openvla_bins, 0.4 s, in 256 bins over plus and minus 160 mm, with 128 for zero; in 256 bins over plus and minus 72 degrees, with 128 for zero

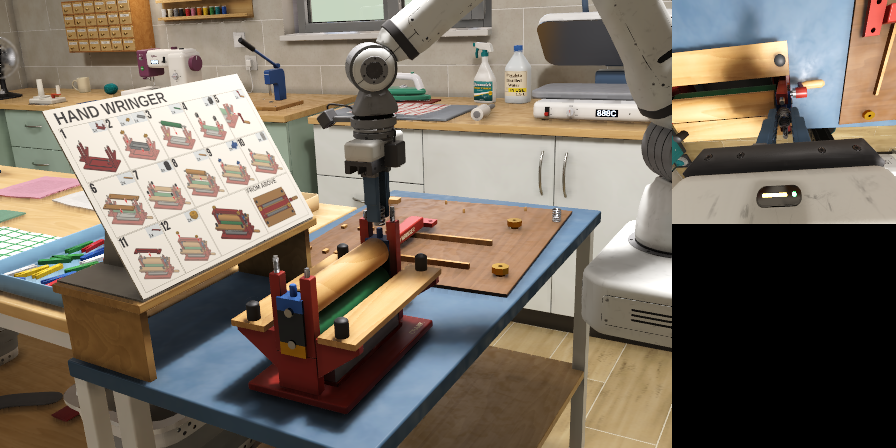R 66 -19 1152, 6 95 30, 51 -29 81, 18. Base. Camera 528, -6 -95 -30

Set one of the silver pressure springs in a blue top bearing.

128 134 130 128 128 128 36 128 128 128
